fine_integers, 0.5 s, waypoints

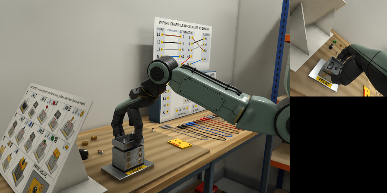R 430 288 120, 1 0 -100, 92 38 1, 55, tips 19 18 148, 31 92 150, 8 93 150, -14 52 68. Base. Camera -262 517 399, 91 -37 -19, -38 -93 2
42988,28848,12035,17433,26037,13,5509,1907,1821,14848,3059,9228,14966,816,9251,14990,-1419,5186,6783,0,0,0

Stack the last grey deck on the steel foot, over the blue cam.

43006,28869,11330,17437,26028,54,6242,1895,1385,14847,3077,9667,14982,824,9687,15006,-1422,5135,6773,-22,0,-3
